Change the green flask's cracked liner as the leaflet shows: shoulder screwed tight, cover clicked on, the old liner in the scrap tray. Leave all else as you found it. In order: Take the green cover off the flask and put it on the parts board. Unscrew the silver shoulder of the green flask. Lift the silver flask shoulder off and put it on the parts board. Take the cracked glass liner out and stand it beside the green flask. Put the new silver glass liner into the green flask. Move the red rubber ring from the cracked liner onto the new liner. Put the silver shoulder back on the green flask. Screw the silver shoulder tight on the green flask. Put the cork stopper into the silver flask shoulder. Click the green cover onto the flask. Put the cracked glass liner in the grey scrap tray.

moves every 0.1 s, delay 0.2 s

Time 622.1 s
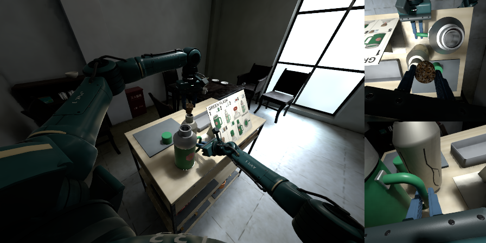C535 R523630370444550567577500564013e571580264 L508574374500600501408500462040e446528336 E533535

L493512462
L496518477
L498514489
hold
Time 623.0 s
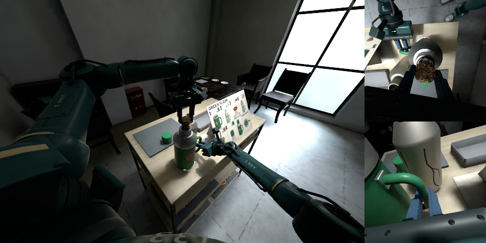C535 R523630370444550567577500564013e571580265 L504579354500600500408500461040e432529333 E533535

L499511500
L500511500
L500511500
L499511500
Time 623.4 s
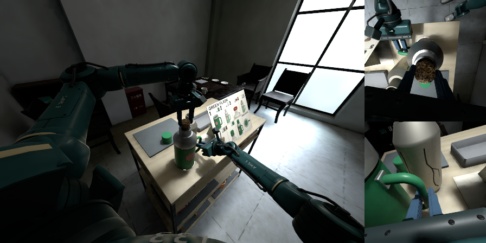C535 R523630370444550567577500564013e571580264 L504584354500600500408500461040e432531333 E533535

L499511500
L500507500
hold
hold
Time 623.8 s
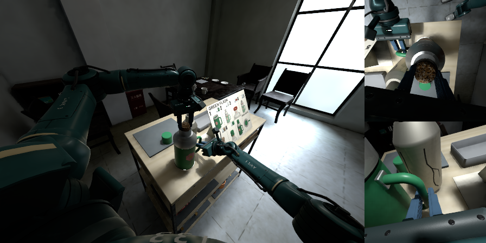C535 R523630370445550567577500564013e571580265 L504587354500600500408500461040e431533334 E533535

L500501500
L500500500500500500519
hold
hold
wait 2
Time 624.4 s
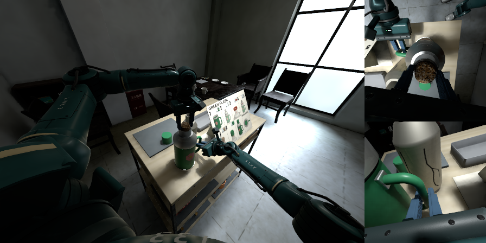C535 R523630370445550567577500564013e571580265 L504587354500600500408500461056e431533334 E533535

hold
L500485500500500500537e499491498
L499473501500499500500
L496476504500492500500
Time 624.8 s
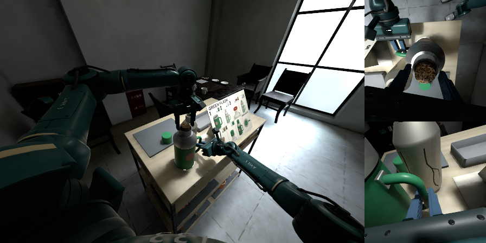C535 R523630370444550567577500564013e571580264 L504585354500600500408500461062e432531333 E533535

L492489507500485500500
L489499511500483500500
L488504513500482500500
L487509514500482500500
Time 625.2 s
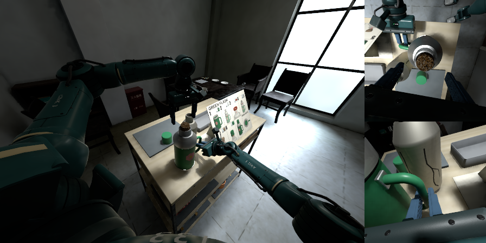C535 R523630370445550567577500564013e571580265 L501579357500600500416500445096e430529333 E533535

L487513515500483500500
L486516516500483500500
L486518517500482500500
L486521518500482500500e495505499
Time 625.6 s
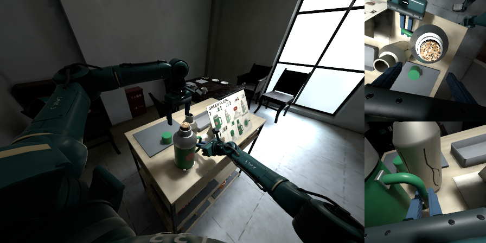C535 R523630370445550567577500564013e571580264 L496584364500600500434500425096e427532332 E533535

L486524519500482500500e496505499
L485527520501482500500
L485529521501483500500
L485529520500483500500
